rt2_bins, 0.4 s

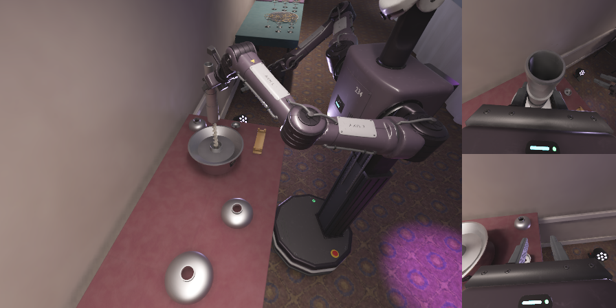R 400 -543 260, 76 -31 -58, -38 -93 0, 46. L 595 -242 468, 40 -60 -70, -84 -55 -1, 41. Base. Camera 591 591 984, -6 -66 -75, -99 11 -2

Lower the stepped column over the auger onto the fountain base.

0 128 128 128 128 128 128 149 128 128 66 128 128 128 184 128 128 128
